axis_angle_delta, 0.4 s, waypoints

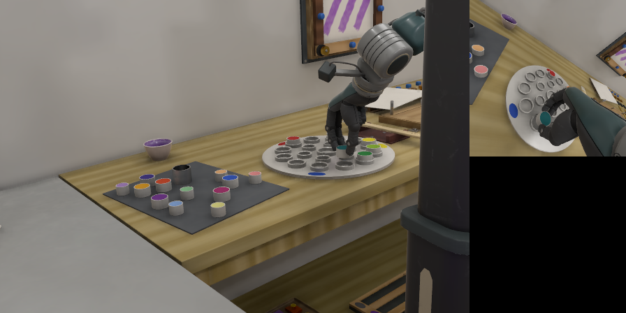R 354 -152 53, 0 1 -100, 100 -9 0, 23, tips 15 28 124, 24 66 125, 7 66 125, -10 42 56, -22 42 51. Base. Camera -471 439 372, 87 -37 -31, -41 -91 -7

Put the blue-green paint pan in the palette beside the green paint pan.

position: 0.0 0.0 -0.8; gripper: 0.8; thumb: 0.1 2.1 -0.7; index: -0.2 -1.0 -0.3; middle: -0.1 -1.2 -0.4; ring: 0.0 0.0 0.0; little: 0.1 -0.1 0.0
base: 0.0 0.0 0.0
